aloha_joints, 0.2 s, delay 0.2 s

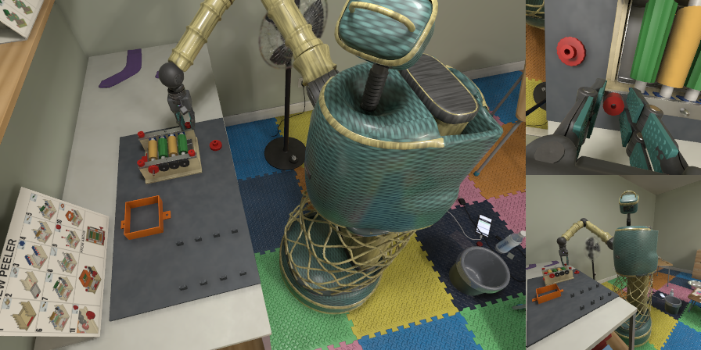R joints 155 53 12 121 -67 -60 -47, 589 -402 131, -1 1 -100, 100 -9 -1, 30. Torso joints 555. Base. Camera 434 569 1012, -9 -58 -81, -98 20 -4
[2.700, 0.933, 0.215, 2.120, -1.171, -1.041, -0.829, 0.27, 0.555, 0.000, 0.000, 0.000]

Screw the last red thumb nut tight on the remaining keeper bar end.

[2.673, 0.992, 0.281, 2.124, -1.225, -1.105, -1.408, 0.27, 0.554, 0.000, 0.000, 0.000]
